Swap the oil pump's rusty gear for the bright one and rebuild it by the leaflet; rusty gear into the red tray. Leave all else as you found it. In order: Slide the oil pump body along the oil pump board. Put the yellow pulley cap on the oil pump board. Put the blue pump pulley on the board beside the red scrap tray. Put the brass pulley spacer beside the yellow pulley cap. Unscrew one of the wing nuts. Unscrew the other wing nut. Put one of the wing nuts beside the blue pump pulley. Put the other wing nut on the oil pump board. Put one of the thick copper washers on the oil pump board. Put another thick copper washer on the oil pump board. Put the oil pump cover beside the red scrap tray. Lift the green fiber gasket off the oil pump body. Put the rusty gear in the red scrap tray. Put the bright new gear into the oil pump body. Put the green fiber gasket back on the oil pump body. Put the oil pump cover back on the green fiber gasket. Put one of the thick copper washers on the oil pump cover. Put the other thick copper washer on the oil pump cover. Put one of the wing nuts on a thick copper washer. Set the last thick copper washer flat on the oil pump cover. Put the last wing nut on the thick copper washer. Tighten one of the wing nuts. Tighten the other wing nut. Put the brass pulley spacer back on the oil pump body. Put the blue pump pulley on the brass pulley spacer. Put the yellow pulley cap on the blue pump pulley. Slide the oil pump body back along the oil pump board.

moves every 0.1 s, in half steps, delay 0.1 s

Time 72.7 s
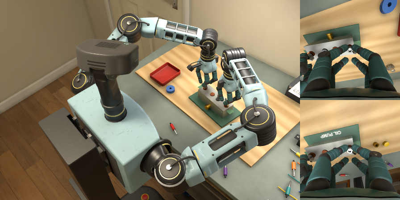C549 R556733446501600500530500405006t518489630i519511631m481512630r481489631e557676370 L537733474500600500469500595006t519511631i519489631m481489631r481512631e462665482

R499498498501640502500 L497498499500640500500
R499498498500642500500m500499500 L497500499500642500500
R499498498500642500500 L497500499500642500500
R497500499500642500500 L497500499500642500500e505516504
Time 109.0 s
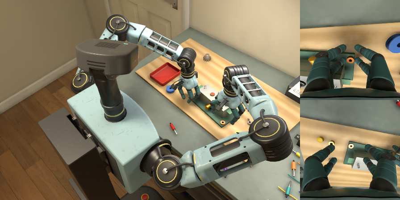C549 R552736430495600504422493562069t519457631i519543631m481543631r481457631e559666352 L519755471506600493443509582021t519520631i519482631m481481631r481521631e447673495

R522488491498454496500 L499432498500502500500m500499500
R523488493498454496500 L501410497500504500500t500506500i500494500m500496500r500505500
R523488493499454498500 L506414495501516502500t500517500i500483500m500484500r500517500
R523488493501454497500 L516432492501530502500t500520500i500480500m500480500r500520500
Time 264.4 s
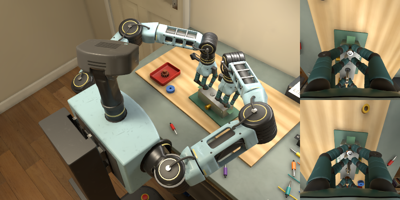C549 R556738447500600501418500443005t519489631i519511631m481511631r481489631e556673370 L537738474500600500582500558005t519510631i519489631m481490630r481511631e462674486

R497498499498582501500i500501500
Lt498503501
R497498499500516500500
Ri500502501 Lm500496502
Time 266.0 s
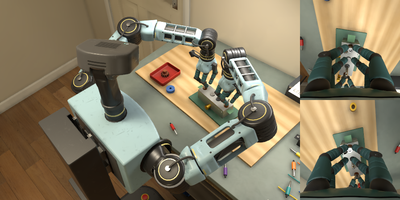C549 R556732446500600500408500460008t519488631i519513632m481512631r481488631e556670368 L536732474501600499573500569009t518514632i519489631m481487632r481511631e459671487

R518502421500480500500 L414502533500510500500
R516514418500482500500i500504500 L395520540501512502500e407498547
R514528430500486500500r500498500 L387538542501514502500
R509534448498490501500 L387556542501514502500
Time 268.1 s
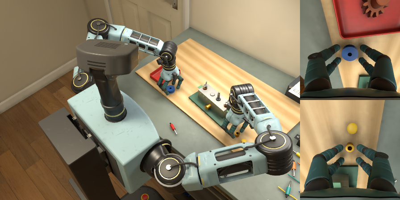C549 R561756423500600500418500443030t519477631i519523631m481523631r481477631e564680349 L498756489500600500583500556045t519531631i519469631m481469631r481531631e425680501

Rt500505500i500495500m500495500r500505500 Lt500495500i500505500m500505500r500495500
hold
Rt500505500i500495500m500495500r500505500 Lt500495500i500505500r500495500
Rt500505500i500495500m500495500r500505500 Lt500495500i500505500m500505500r500495500
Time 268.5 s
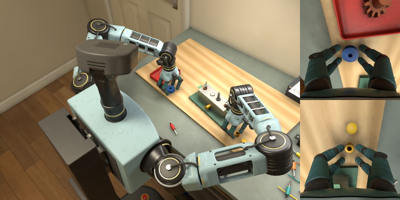C549 R561757423500600500418500443023t519481631i519520631m481520631r481480631e564680350 L498757489500600500583500556039t519527631i519472631m481472631r481528631e425680502

Rt500505500i500495500m500495500r500505500 Lt500495500i500505500m500505500r500495500
R499498498t500499500i500495500m500495500r500505500 Lt500495500i500505500m500505500r500495500
Rt500499500i500500499m500495500r500505500 Lt500495500i500505500m500505500r500495500
Ri500500499m500495500r500505500 Lt500495500i500505500m500504500r500495500
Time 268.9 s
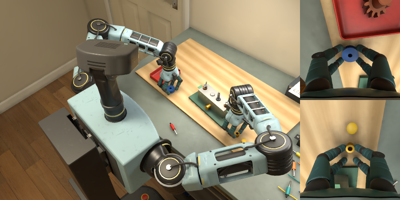C549 R561757423500600500418500443017t519483631i519517632m481514631r481486631e564680350 L498757489500600500583500556026t519521631i519478631m481478631r481522631e425680502

Rm500495500r500505500 Lt500495500i500505500m500505500r500495500
Rm500495500r500505500 Lt500499500i500502500m500501500r500498500
Rm500495500r500505500 Lt500496499i500506498m500507498r500493498
Rm500497500r500503500 Lt500495498i500509497m500509497r500491497
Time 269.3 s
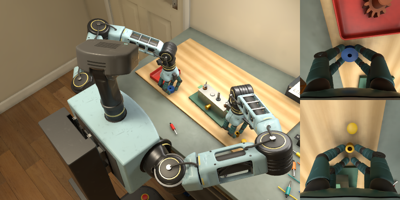C549 R561757423500600500418500443019t519482631i519517631m481508631r481492631e564680350 L498757489500600500583500556021t519518632i519481632m481479631r481519632e425680502

Rt500504499i500495499m500496498r500505498 Li500508497
Rt500506498i500491497m500493496r500507496 Lm500506498
R499498498t500506498 L499498498r500494498
R499494498t500506498m500493497r500507496 L499494498
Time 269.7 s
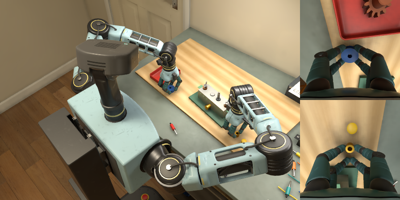C549 R561757423500600500418500443016t519484631i519516631m481507631r481494631e564680349 L498757489500600500583500556017t519516631i519483630m481482630r481517631e425680502

R499488498r500507497 L499488498
R499478498 L499478498e499488498
R497466499 L502468499e501484497
R493442508 L522450500e520478494
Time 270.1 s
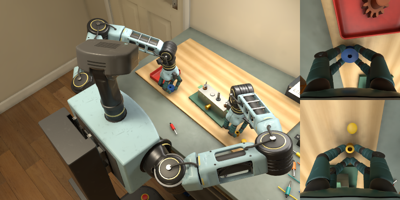C549 R561755423500600500418500443015t519484631i519516631m481506630r481494630e563679349 L498755489500600500583499556017t519516631i519483630m481482630r481517631e425680501

R489418519 L547432503e540474491
R488406529 L573416503e562468484
R486408534 L589408504e578468478
R485426532 L598406503e586470471
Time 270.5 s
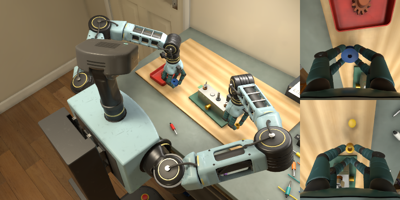C549 R560743426501600500418500443015t519484631i519516631m481506630r481494631e562674350 L505745490500600500583500556017t519516631i519483630m481482630r481517631e430675500

R484444531 L594410504e586472467
R477454548 L577428501e573478467
R469456572 L556446500
R459460595e464484597 L530470501
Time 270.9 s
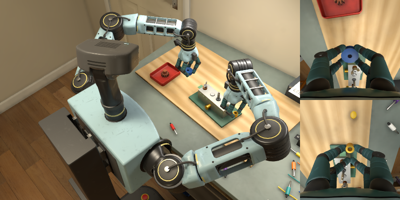C549 R558732432500600500418500443015t519484631i519516631m481506630r481494631e560670356 L521730490500600500583500556017t519516631i519483630m481482630r481517631e444670495

R453464610
R450472613
R453480605
R465498576
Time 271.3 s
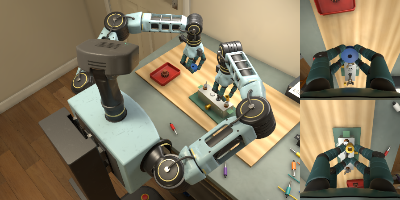C549 R551726449500600499418499443015t519484631i519516631m481506630r481494631e553668373 L525727491500600500583500556017t519516631i519483630m481482630r481517631e448669493

R480514544
R491516518 L500498496
hold
hold
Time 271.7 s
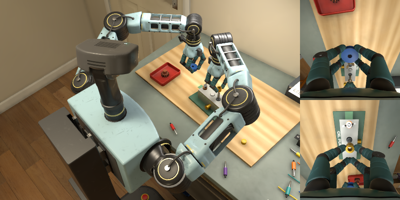C549 R546727460500600499418500443015t519484631i519516631m481506630r481494631e547670383 L524727491500600500583500556017t519516631i519483630m481482630r481517631e447669493

R499500498
hold
hold
R503506496
R504512495503500501500
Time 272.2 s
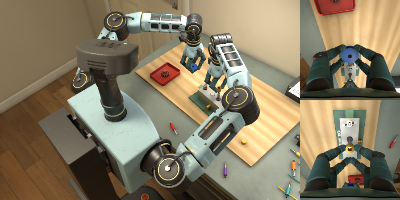C549 R546727460500600500418500443015t519484631i519516631m481506630r481494631e547670384 L525727491500600500583500556017t519516631i519483630m481482630r481517631e448669493

R503518496
R501520497
R500526496500500500500
R498532496
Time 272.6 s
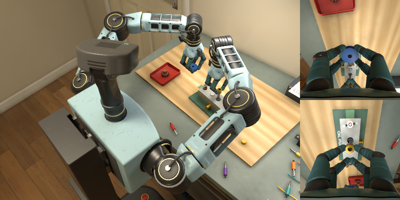C549 R547730460500600501418500443015t519484631i519516631m481506630r481494631e548671383 L525727491500600500583500556017t519516631i519483630m481482630r481517631e448669493

R498536496
R499536498t500504499i500493498m500494498r500506498
R499532498t500503500i500495499m500497499r500504499
R499528498t500502500i500496499r500503499
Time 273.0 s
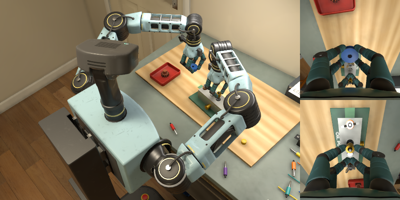C549 R547736460500600500418500443015t519485631i519516631m481506631r481494631e549674383 L525727491500600500583500556017t519516631i519483630m481482630r481517631e448669493

R498518496t500501499i500498499m500499499r500501499
Rt500499500i500501500m500501500r500499500
Rt500497500i500503500m500503500r500497500
Rt500495500i500505500m500505500r500495500
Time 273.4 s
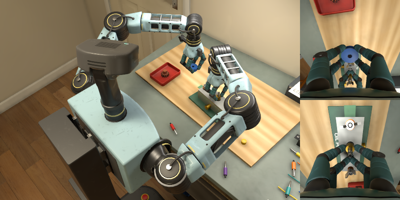C549 R547740460500600500418500443017t519484631i519517631m481507631r481493631e549676384 L525727491500600500583500556017t519516631i519483630m481482630r481517631e448669493

Rt500491500i500509500m500514500r500485500
Rt500496500i500504500m500513500
Rm500510500
hold
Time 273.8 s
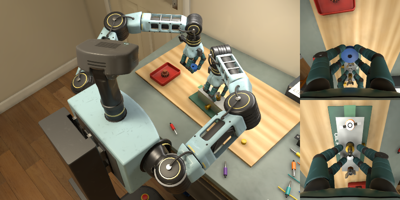C549 R547740460500600500418500443031t519476631i519524631m481520631r481480631e549676383 L525727491500600500583500556017t519516631i519483630m481482630r481517631e448669493

hold
R499496498
R499486498
R499474498
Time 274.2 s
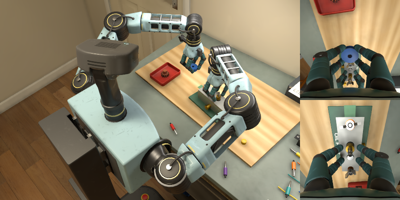C549 R547740460500600500418500443030t519477631i519524631m481523631r481477631e549676383 L525727491500600500583500556017t519516631i519483630m481482630r481517631e448669493

R499466498
R500466496
R500476496 Li501505498m501506498r501493497
hold
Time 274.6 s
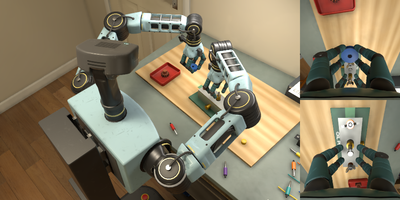C549 R547734460500600500418500443030t519477631i519524631m481523631r481477631e549674383 L525727491500600500583500556017t519516631i519483630m481482630r481517631e448669493

R499494498
hold
hold
hold
R500484496
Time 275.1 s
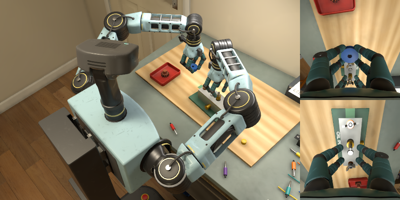C549 R547733460500600500418500443030t519477631i519524631m481523631r481477631e549673383 L525727491500600500583500556017t519516631i519483630m481482630r481517630e448669493

R501468488 L500498496
R512460462 L510498484
R524464434 L522496464
R538480404 L542494433
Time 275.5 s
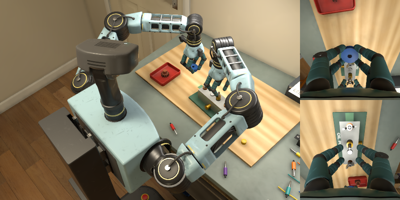C549 R548728456500600501418501443030t519477631i519524631m481523631r481477631e551670378 L526727489500600500583500556017t519516631i519483630m481482630r481517630e449669492

R546498384 L563492407500498500500
R549518376e544498390 L574492390
R550536378e537508389 L579492383
R546554384e530518397 L577492382
